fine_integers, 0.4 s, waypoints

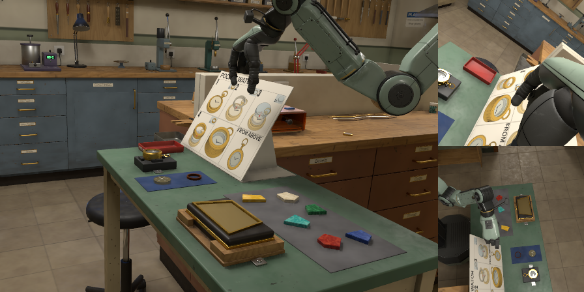R 533 -422 268, 5 -6 -100, -3 -100 6, 49, tips 20 8 149, 20 99 147, 8 52 90, -13 48 80. Base. Camera 1174 583 404, -48 -84 -26, -87 49 6
53314,-42183,26812,30791,-486,821,4898,1967,755,14883,1957,9882,14652,784,5242,8958,-1333,4845,7985,0,0,0

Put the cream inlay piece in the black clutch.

52426,-35781,24175,29787,8463,443,3071,2176,2341,13757,2028,9156,13862,743,5277,8936,-1332,4868,8001,15,0,4
